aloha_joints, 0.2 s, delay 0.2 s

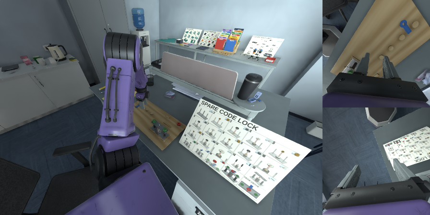R joints 152 27 59 75 12 -136 92, 461 -164 462, 0 0 -100, 0 100 0, 94. L joints 154 26 -52 97 23 -55 -96, 324 627 119, 0 -1 -100, 75 66 0, 40. Torso joints 654. Base. Head 56 42. Camera 97 70 627, 42 62 -67, 83 -56 0
[2.687, 0.462, -0.909, 1.697, 0.399, -0.964, -1.677, 0.42, 2.649, 0.469, 1.028, 1.314, 0.202, -2.380, 1.607, 1.00, 0.654, 0.000, 0.000, 0.000, 0.978, 0.731]

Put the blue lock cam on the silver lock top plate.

[2.454, 0.702, -0.942, 1.265, 0.580, -1.138, -1.186, 0.42, 2.650, 0.469, 1.028, 1.313, 0.204, -2.381, 1.607, 1.00, 0.654, 0.000, 0.000, 0.000, 0.978, 0.731]
